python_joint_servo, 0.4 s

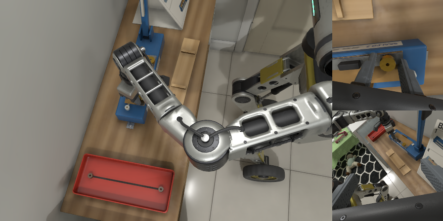R joints -22 78 68 114 -41 89 -16, 303 -308 406, 33 79 -52, 83 -50 -23, 110. L joints 82 27 -91 77 -95 84 -154, 518 128 71, -1 -1 -100, 41 91 -1, 39. Torso joints 374. Base. Camera 351 489 847, 10 -38 -92, -99 -11 -6
right.servo_j([-0.378, 1.365, 1.183, 1.989, -0.715, 1.552, -0.271])
right.gripper.move(0.110)
left.servo_j([1.436, 0.466, -1.585, 1.342, -1.663, 1.470, -2.688])
left.gripper.move(0.039)
torso.move(0.374)
base.move(0.000, 0.000, 0.000)

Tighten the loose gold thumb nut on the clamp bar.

left.servo_j([1.433, 0.467, -1.581, 1.343, -1.666, 1.471, -2.571])
left.gripper.move(0.038)
